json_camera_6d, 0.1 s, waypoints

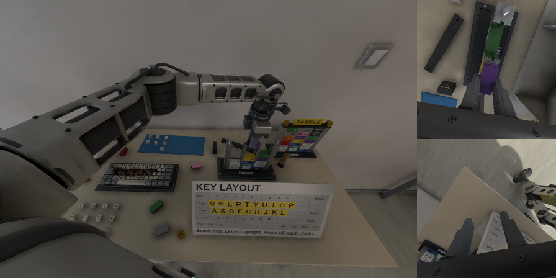R 443 181 238, 0 71 71, -64 55 -55, 44. L 163 12 524, 0 71 70, -2 70 -71, 21. Base. Head 19 45. Camera 556, 0 -71 -71
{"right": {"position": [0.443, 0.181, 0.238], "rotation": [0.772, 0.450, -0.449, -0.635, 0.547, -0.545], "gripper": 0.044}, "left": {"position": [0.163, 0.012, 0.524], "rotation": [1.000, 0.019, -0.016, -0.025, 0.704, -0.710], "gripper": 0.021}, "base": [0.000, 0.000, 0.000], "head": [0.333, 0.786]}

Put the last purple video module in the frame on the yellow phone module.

{"right": {"position": [0.443, 0.181, 0.238], "rotation": [0.774, 0.451, -0.445, -0.633, 0.547, -0.547], "gripper": 0.044}, "left": {"position": [0.163, 0.041, 0.553], "rotation": [1.000, 0.008, -0.019, -0.019, 0.710, -0.704], "gripper": 0.000}, "base": [0.000, 0.000, -0.001], "head": [0.328, 0.786]}
